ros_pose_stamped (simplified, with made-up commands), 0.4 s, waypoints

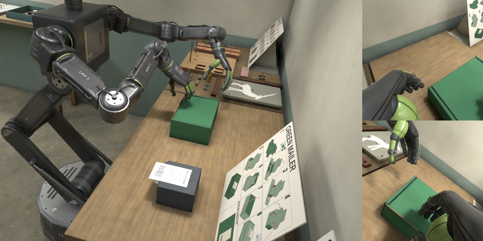R 470 8 942, 0 14 -99, 99 14 2, 37, tips 15 22 125, 21 73 125, 4 75 126, -12 73 121, -28 75 109. L 591 145 961, -31 -45 -84, -94 28 20, 78, tips 15 -2 124, 21 -92 125, 4 -96 125, -12 -97 122, -28 -98 106. Base. Camera 665 -1061 1507, -14 83 -54, 97 23 10
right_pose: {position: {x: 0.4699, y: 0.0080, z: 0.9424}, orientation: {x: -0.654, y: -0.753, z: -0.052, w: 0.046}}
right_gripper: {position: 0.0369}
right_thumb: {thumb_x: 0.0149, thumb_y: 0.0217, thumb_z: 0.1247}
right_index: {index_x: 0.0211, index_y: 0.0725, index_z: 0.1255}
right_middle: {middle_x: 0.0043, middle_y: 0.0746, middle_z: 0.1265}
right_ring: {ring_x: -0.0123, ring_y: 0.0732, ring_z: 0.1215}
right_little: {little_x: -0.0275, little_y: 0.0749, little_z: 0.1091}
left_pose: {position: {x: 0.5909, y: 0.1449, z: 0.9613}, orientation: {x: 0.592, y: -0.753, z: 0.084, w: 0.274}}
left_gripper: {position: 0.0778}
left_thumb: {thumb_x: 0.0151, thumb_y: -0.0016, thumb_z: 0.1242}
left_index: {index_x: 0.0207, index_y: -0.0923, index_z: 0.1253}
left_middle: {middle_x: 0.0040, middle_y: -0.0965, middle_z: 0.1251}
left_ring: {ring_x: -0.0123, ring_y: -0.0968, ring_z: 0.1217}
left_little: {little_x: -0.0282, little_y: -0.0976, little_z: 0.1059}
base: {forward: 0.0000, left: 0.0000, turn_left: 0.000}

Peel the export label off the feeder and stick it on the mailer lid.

right_pose: {position: {x: 0.4710, y: -0.0842, z: 0.9524}, orientation: {x: -0.687, y: -0.723, z: -0.074, w: -0.012}}
right_gripper: {position: 0.0308}
right_thumb: {thumb_x: 0.0148, thumb_y: 0.0228, thumb_z: 0.1247}
right_index: {index_x: 0.0210, index_y: 0.0702, index_z: 0.1255}
right_middle: {middle_x: 0.0043, middle_y: 0.0699, middle_z: 0.1250}
right_ring: {ring_x: -0.0123, ring_y: 0.0711, ring_z: 0.1215}
right_little: {little_x: -0.0275, little_y: 0.0731, little_z: 0.1091}
left_pose: {position: {x: 0.5295, y: 0.1880, z: 0.9913}, orientation: {x: 0.634, y: -0.713, z: 0.196, w: 0.227}}
left_gripper: {position: 0.0542}
left_thumb: {thumb_x: 0.0151, thumb_y: -0.0125, thumb_z: 0.1244}
left_index: {index_x: 0.0207, index_y: -0.0812, index_z: 0.1254}
left_middle: {middle_x: 0.0040, middle_y: -0.0811, middle_z: 0.1251}
left_ring: {ring_x: -0.0123, ring_y: -0.0818, ring_z: 0.1217}
left_little: {little_x: -0.0277, little_y: -0.0846, little_z: 0.1091}
base: {forward: -0.0004, left: 0.0000, turn_left: 0.000}
